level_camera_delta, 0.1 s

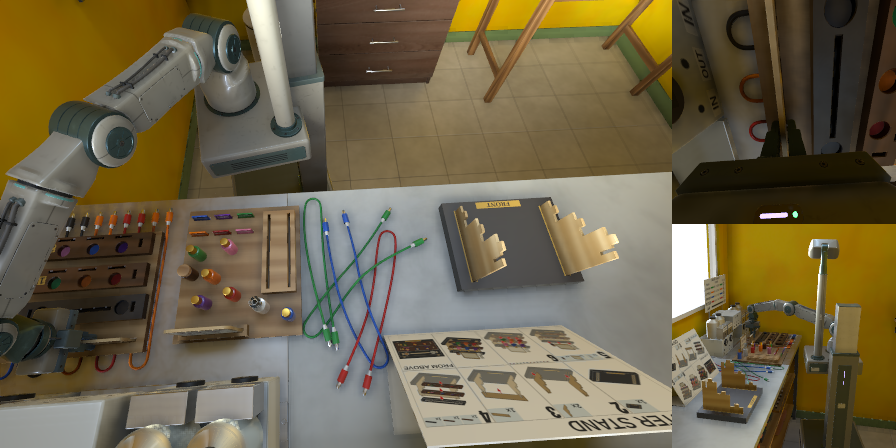R -531 699 22, -1 100 0, -7 0 100, 10. Base. Camera 740, 1 92 40, 100 -1 0

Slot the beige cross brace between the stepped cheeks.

R500500500500500500490 B500500500
